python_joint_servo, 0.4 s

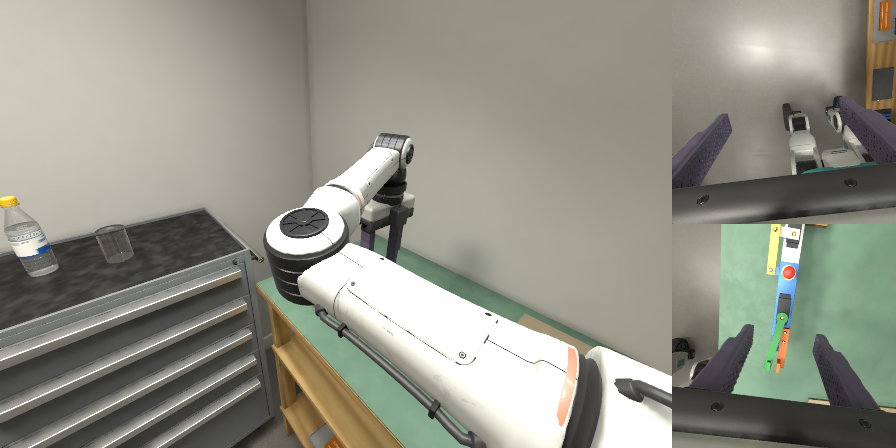R joints 93 -11 80 80 91 101 -68, 487 -473 205, 4 0 -100, -2 -100 0, 71. L joints 125 39 -99 102 -61 98 -117, 409 163 319, 0 0 -100, 0 -100 0, 128. Torso joints 409. Base. Head -40 25. Camera 141 -59 561, 70 -58 -42, -64 -77 0
right.servo_j([1.627, -0.184, 1.389, 1.403, 1.589, 1.756, -1.195])
right.gripper.move(0.071)
left.servo_j([2.184, 0.675, -1.722, 1.776, -1.056, 1.707, -2.039])
left.gripper.move(0.128)
torso.move(0.409)
base.move(0.000, 0.000, 0.000)
head.move(-0.696, 0.437)

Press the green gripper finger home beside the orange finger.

right.servo_j([1.761, -0.157, 1.410, 1.367, 1.429, 1.791, -1.218])
right.gripper.move(0.100)
left.servo_j([2.184, 0.674, -1.721, 1.775, -1.056, 1.707, -2.040])
